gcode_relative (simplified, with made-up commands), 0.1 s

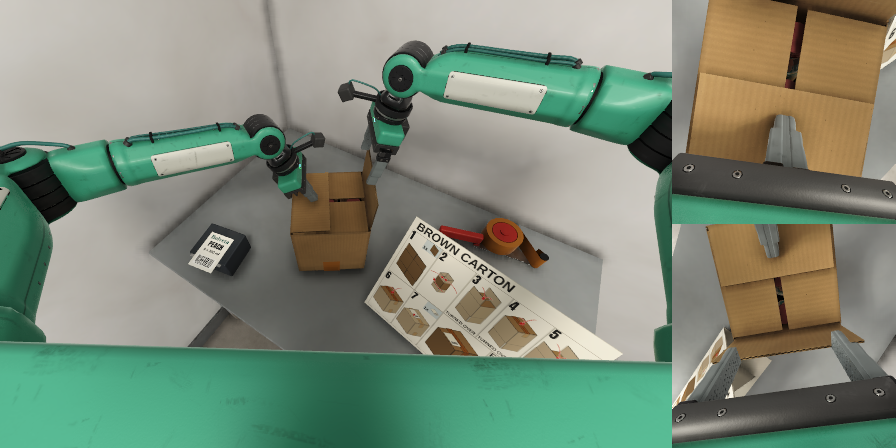R 607 -58 341, -1 22 -98, 100 8 1, 100. L 597 78 227, 4 -40 -91, -100 -8 -1, 0. Base. Head 2 55. Camera 128 4 789, 56 2 -83, 3 -100 0

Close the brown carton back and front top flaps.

T1 G91 G1 X2.0 Y-17.6 Z-9.0 A1.7 B0.5 C0.0 S100.0
T2 G91 G1 X0.0 Y-0.4 Z0.0 A0.0 B0.0 C0.0 S0.3
